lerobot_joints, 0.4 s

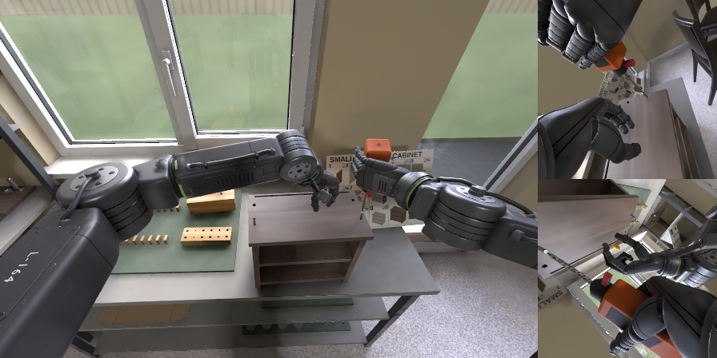R joints 78 79 -81 138 14 -40 -18, 525 -234 1192, 95 -28 -10, 26 95 -19, 38, tips 6 2 106, 18 62 109, 3 45 101, -10 45 98, -26 66 93. L joints 86 7 -86 85 70 -59 27, 517 -145 1077, 0 0 -100, -57 82 0, 22, tips 12 -22 105, 20 -57 105, 5 -57 105, -8 -34 55, -18 -33 50. Torso joints 800. Base. Head -2 40. Camera 140 -5 1479, 76 -3 -64, -3 -100 0
{"right_j1.pos": 78.4, "right_j2.pos": 79.2, "right_j3.pos": -81.4, "right_j4.pos": 138.3, "right_j5.pos": 13.7, "right_j6.pos": -39.8, "right_j7.pos": -18.4, "right_grip.pos": 48, "right_thumb_x.pos": 6.2, "right_thumb_y.pos": 2.4, "right_thumb_z.pos": 105.8, "right_index_x.pos": 17.6, "right_index_y.pos": 61.8, "right_index_z.pos": 108.7, "right_middle_x.pos": 3.1, "right_middle_y.pos": 45.1, "right_middle_z.pos": 100.7, "right_ring_x.pos": -10.0, "right_ring_y.pos": 45.2, "right_ring_z.pos": 98.4, "right_little_x.pos": -26.4, "right_little_y.pos": 65.6, "right_little_z.pos": 92.7, "left_j1.pos": 86.0, "left_j2.pos": 7.4, "left_j3.pos": -85.7, "left_j4.pos": 85.4, "left_j5.pos": 70.0, "left_j6.pos": -59.4, "left_j7.pos": 26.5, "left_grip.pos": 28, "left_thumb_x.pos": 12.3, "left_thumb_y.pos": -22.1, "left_thumb_z.pos": 104.7, "left_index_x.pos": 19.6, "left_index_y.pos": -56.9, "left_index_z.pos": 105.2, "left_middle_x.pos": 5.1, "left_middle_y.pos": -56.9, "left_middle_z.pos": 104.9, "left_ring_x.pos": -8.2, "left_ring_y.pos": -34.2, "left_ring_z.pos": 55.4, "left_little_x.pos": -17.7, "left_little_y.pos": -33.2, "left_little_z.pos": 49.7, "t1.pos": 799.6, "forward.pos": 0.0, "left.pos": 0.0, "turn_left.pos": 0.0, "pan.pos": -1.9, "tilt.pos": 39.9}

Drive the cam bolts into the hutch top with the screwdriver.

{"right_j1.pos": 77.9, "right_j2.pos": 79.3, "right_j3.pos": -81.5, "right_j4.pos": 138.3, "right_j5.pos": 12.9, "right_j6.pos": -39.7, "right_j7.pos": -18.0, "right_grip.pos": 29, "right_thumb_x.pos": 4.4, "right_thumb_y.pos": 20.8, "right_thumb_z.pos": 106.9, "right_index_x.pos": 16.9, "right_index_y.pos": 40.7, "right_index_z.pos": 104.6, "right_middle_x.pos": 4.1, "right_middle_y.pos": 34.1, "right_middle_z.pos": 93.8, "right_ring_x.pos": -9.0, "right_ring_y.pos": 35.5, "right_ring_z.pos": 92.8, "right_little_x.pos": -25.8, "right_little_y.pos": 64.3, "right_little_z.pos": 92.8, "left_j1.pos": 86.0, "left_j2.pos": 7.5, "left_j3.pos": -85.8, "left_j4.pos": 85.5, "left_j5.pos": 70.0, "left_j6.pos": -59.4, "left_j7.pos": 26.6, "left_grip.pos": 28, "left_thumb_x.pos": 12.3, "left_thumb_y.pos": -22.5, "left_thumb_z.pos": 104.7, "left_index_x.pos": 19.6, "left_index_y.pos": -57.0, "left_index_z.pos": 105.2, "left_middle_x.pos": 5.1, "left_middle_y.pos": -56.3, "left_middle_z.pos": 104.9, "left_ring_x.pos": -8.2, "left_ring_y.pos": -34.2, "left_ring_z.pos": 54.6, "left_little_x.pos": -17.5, "left_little_y.pos": -33.2, "left_little_z.pos": 49.8, "t1.pos": 799.7, "forward.pos": -0.1, "left.pos": 0.1, "turn_left.pos": 0.0, "pan.pos": -2.1, "tilt.pos": 39.9}
